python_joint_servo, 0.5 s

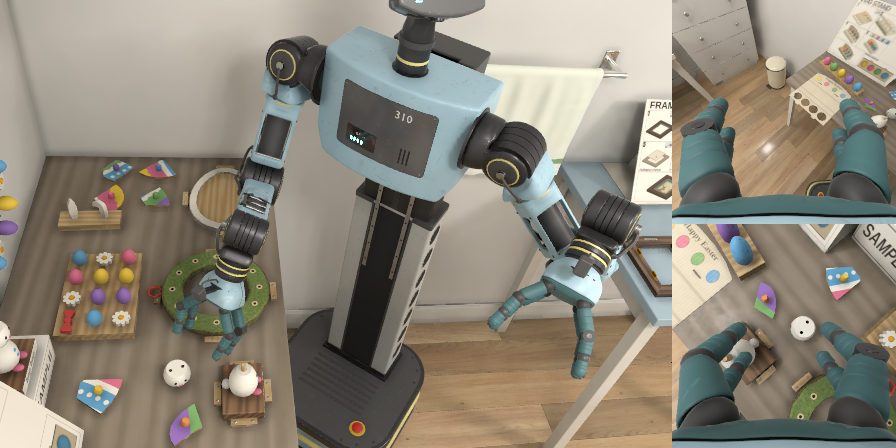R joints 15 4 -27 107 -5 -91 118, 524 -105 138, 52 -2 -85, -2 -100 1, 76, tips 19 -46 131, 19 46 131, -19 46 131, -19 -46 131. L joints -11 39 57 143 69 -94 95, 394 409 401, 82 -6 -57, -7 -100 1, 112, tips 19 66 131, 19 -66 131, -19 -66 131, -19 66 131. Torso joints 779. Base. Camera 1048 361 1110, -66 -30 -69, -51 85 12
right.servo_j([0.256, 0.065, -0.474, 1.869, -0.096, -1.590, 2.056])
right.gripper.move(0.076)
right.move_thumb(0.019, -0.046, 0.131)
right.move_index(0.019, 0.046, 0.131)
right.move_middle(-0.019, 0.046, 0.131)
right.move_ring(-0.019, -0.046, 0.131)
left.servo_j([-0.194, 0.687, 1.000, 2.490, 1.205, -1.643, 1.653])
left.gripper.move(0.112)
left.move_thumb(0.019, 0.066, 0.131)
left.move_index(0.019, -0.066, 0.131)
left.move_middle(-0.019, -0.066, 0.131)
left.move_ring(-0.019, 0.066, 0.131)
torso.move(0.779)
base.move(0.000, 0.000, 0.000)

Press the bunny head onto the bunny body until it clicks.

right.servo_j([0.206, 0.075, -0.436, 1.658, -0.233, -1.290, 2.232])
right.move_thumb(0.019, -0.047, 0.131)
left.servo_j([-0.195, 0.686, 1.001, 2.490, 1.205, -1.643, 1.652])
